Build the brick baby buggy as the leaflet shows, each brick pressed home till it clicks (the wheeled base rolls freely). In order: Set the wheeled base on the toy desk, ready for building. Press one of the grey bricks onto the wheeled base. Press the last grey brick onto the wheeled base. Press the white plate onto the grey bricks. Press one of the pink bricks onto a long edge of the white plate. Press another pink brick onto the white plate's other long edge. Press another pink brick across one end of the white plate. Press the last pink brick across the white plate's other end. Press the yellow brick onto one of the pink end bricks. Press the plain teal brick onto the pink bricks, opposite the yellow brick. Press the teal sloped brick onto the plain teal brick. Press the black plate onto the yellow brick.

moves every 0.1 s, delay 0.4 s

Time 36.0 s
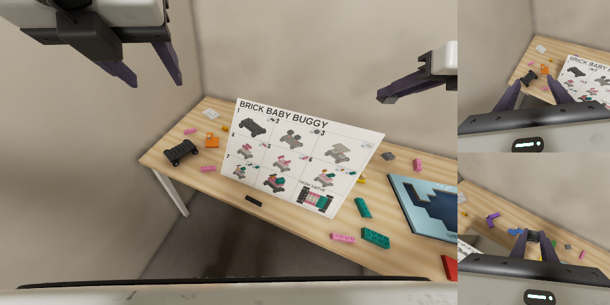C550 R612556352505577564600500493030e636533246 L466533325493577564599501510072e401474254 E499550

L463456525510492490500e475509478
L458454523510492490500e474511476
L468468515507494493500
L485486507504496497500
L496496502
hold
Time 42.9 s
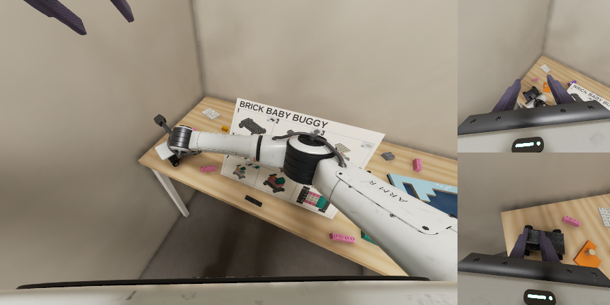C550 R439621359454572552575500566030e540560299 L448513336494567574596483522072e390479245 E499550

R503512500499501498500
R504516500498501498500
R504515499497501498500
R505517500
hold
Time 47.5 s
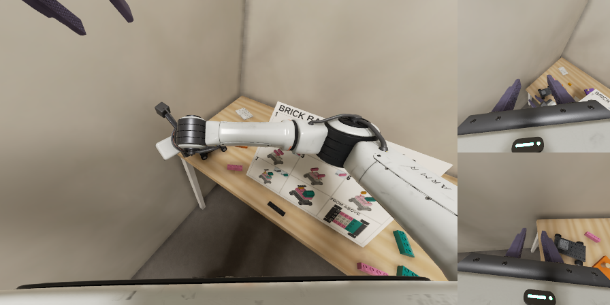C550 R450603346454572552575500566040e559553302 L448513336495567574596483522072e390479248 E499550

R501499501 L501500501
R502500501 L502500501
hold
hold
hold
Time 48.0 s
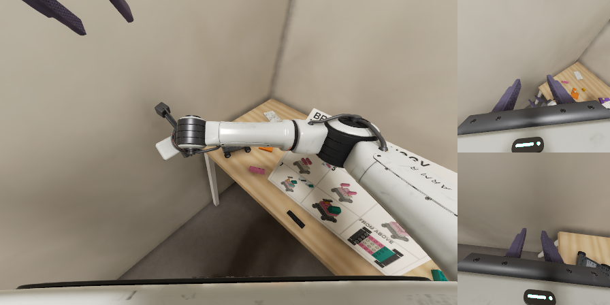C550 R450603346454572552575500566040e557553304 L448513336495567574596483522072e390479245 E499550

R500500500 E495500
E475500
E446498
E420497
E410496
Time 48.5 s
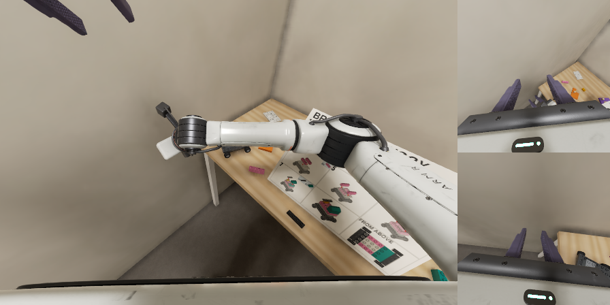C550 R451603346454572552575500566040e557553304 L448513336494567574596483522072e390479245 E499550

E423497
hold
hold
hold
hold
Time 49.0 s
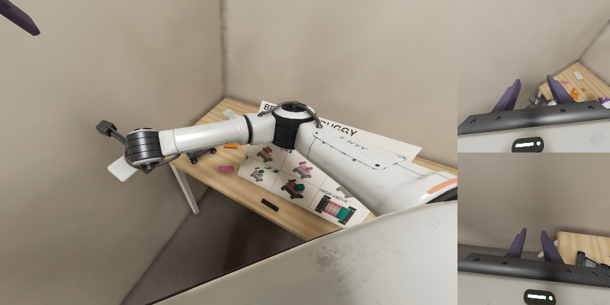C549 R416603323439572534549500587040e530553318 L417514313470567568583483553072e392479207 E480549

hold
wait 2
R501486500500501500504
R503470501500503500500
R507458502500505500500
R512453502500507500500
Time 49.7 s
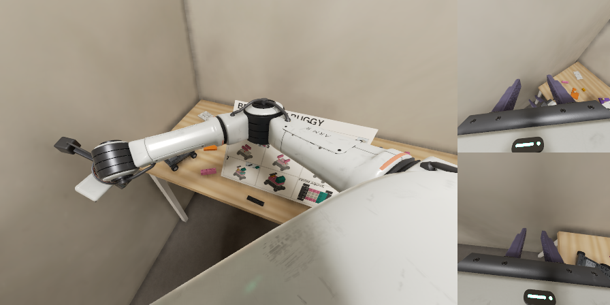C549 R406603313436572526538500592040e520554321 L408514302462567564577483562072e396479195 E473549

R518451503500509499500
R523453505500510499500
R529457506500511500500
R534460508500512500500
R539464509500512499500e514474506
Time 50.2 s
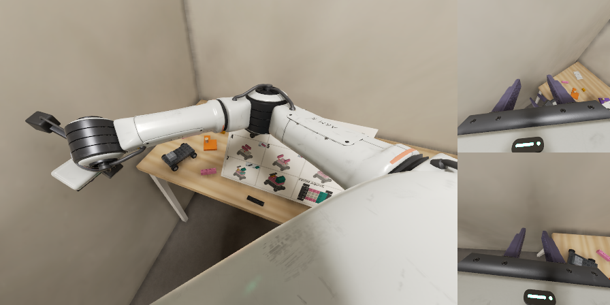C549 R409586313438572531545500589044e520545323 L408514302462567564577483562072e396479195 E473549

R543468510500513499500e516477506
R545472511500514499500e518481506
R547476512499514500500e520481505
R550480513500515499500e528474506
R552483513500515499500e533463502
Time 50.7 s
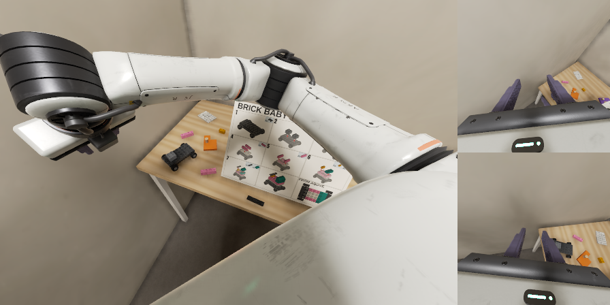C549 R426563316446572543562500578044e525532326 L408513302462567564577483562072e396479195 E473549

R553487514500515499500e540459499
R553489514500515499500e543459495
R553491514499515499500e544464492
R554494515499515499500e544472490
R554496515499514499500e543482490
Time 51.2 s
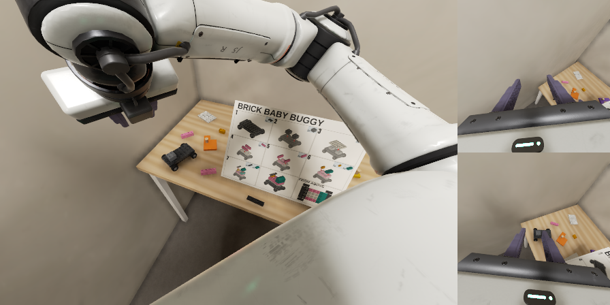C549 R453550323459572556581500559044e539518329 L408514302462567564577483562072e396479195 E473549

R554497514500514499500e542487489
R554499514500515499500e541490488
R554500514500515499500e541494487
R554502514499514500500e541499485
R553503515499514500500e540508488
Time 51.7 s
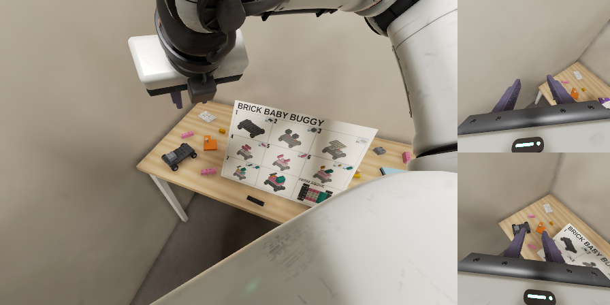C549 R482545331475572565594500535044e564501325 L408514302463567564577483562072e396479195 E473549

R553504515500514499500e537515490
R553506514500514499500e535519489
R553507514500514499500e536520487
R553507513500514499500
R553509513500514499500
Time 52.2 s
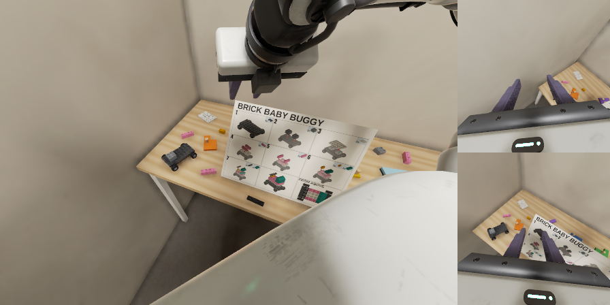C549 R512546339493573568600501509044e587501318 L408514302462567564577483562072e396479195 E473549

R553510513500514499500
R553511513500513499500
R552512513501513500500
R552513513501514500500
R551514512500514499500
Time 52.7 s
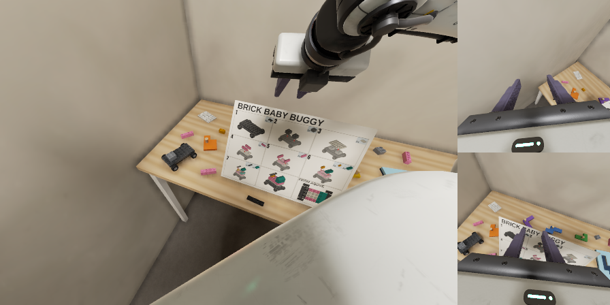C549 R542549346512573568599500483044e607513310 L408514302463567564577483562072e396479195 E473549

R551514512500513499500
R551515511500513500500
R551516511501513500500
R550517511501513499500
R549519511500513499500e508516479
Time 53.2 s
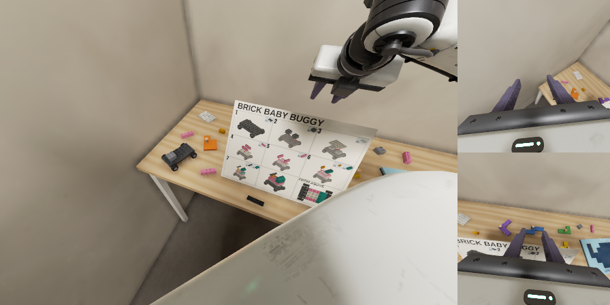C549 R571557353528573562591500459044e622530297 L408514302463567564577483562072e396479195 E473549

R549519510500513500500e507515480
R548520510501512500500e506512481
R548521509501512499500e504509485
R547522509501512499500e503506488
R546523509500512500500e502503492
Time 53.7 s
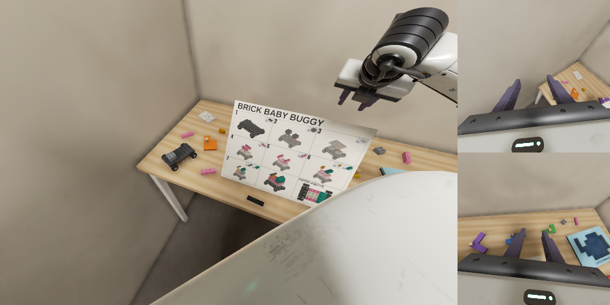C549 R599566359543573553578499437044e628542283 L408514302462567564577483562072e396479195 E473549

R546525509500512500500e501503495
R545526508501512500500
R544527507501512500500
R543528507501511500500
R542530508501511500500
